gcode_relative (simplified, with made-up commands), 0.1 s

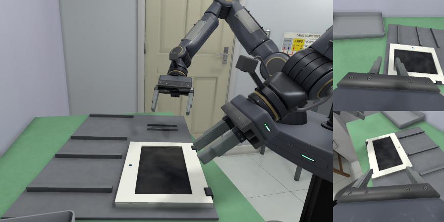R 481 -210 124, 42 63 -65, 83 -55 0, 100. L 552 100 148, 72 -25 -64, -33 -94 0, 39. Camera 764 415 341, -38 -87 -31, -92 38 4

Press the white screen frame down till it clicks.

T1 G91 G1 X-10.0 Y-7.4 Z15.5 A0.4 B-0.2 C-3.5 S109.9
T2 G91 G1 X-2.0 Y1.7 Z4.3 A-0.3 B-0.5 C0.7 S79.1
